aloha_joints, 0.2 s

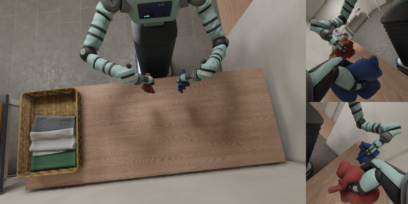R joints 65 47 -46 98 120 -87 -5, 470 -75 226, -1 0 -100, 4 100 0, 14, tips 12 25 105, 17 51 106, 4 52 105. L joints 51 38 -22 96 123 -115 -4, 477 135 220, 1 -1 -100, 3 100 -1, 13, tips 13 -26 104, 18 -51 105, 4 -53 105. Torso joints 285. Base. Camera 782 -64 1186, -20 1 -98, 10 100 -1
[0.894, 0.670, -0.376, 1.671, 2.154, -2.001, -0.076, 0.17, 0.013, -0.026, 0.104, 0.018, -0.051, 0.105, 0.004, -0.053, 0.105, 1.128, 0.822, -0.795, 1.717, 2.095, -1.519, -0.095, 0.17, 0.012, 0.025, 0.105, 0.017, 0.051, 0.106, 0.004, 0.052, 0.105, 0.285, 0.000, 0.000, 0.000]

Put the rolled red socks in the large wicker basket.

[0.894, 0.670, -0.376, 1.673, 2.154, -2.001, -0.075, 0.01, 0.014, -0.037, 0.101, 0.017, -0.044, 0.103, 0.004, -0.049, 0.104, 1.128, 0.823, -0.795, 1.719, 2.095, -1.519, -0.093, 0.00, 0.014, 0.038, 0.101, 0.017, 0.043, 0.103, 0.004, 0.048, 0.104, 0.285, 0.003, -0.058, -0.001]
